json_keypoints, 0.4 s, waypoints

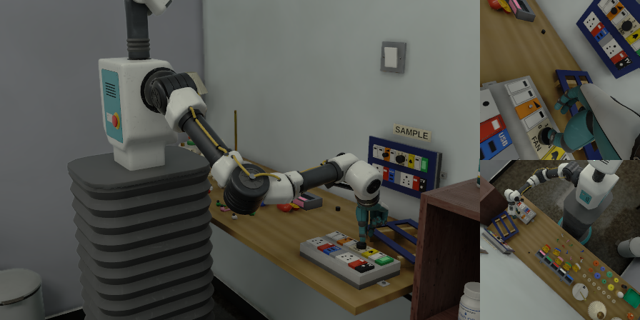R 446 -464 74, -1 -2 -100, 86 50 -2, 37, tips 15 21 124, 24 73 126, 6 73 126, -10 40 66, -21 39 60. Base. Camera -588 -1439 682, 51 81 -27, 84 -54 -1
{"arm": {"points": [447.0, -462.0, 193.9, 420.9, -478.7, 74.5, 470.2, -449.9, 73.4], "thumb": [15.4, 20.8, 123.5], "index": [23.8, 72.8, 125.6], "middle": [6.3, 72.9, 125.5], "ring": [-10.0, 40.4, 66.1], "little": [-20.9, 38.8, 59.9]}, "base": [0.0, 0.0, 0.000]}

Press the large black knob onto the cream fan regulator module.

{"arm": {"points": [445.1, -463.3, 196.1, 423.0, -475.8, 76.1, 466.6, -450.3, 76.0], "thumb": [14.7, 23.5, 124.6], "index": [23.8, 68.9, 125.6], "middle": [6.3, 68.9, 125.5], "little": [-20.6, 38.9, 60.0]}, "base": [0.0, 0.1, 0.000]}
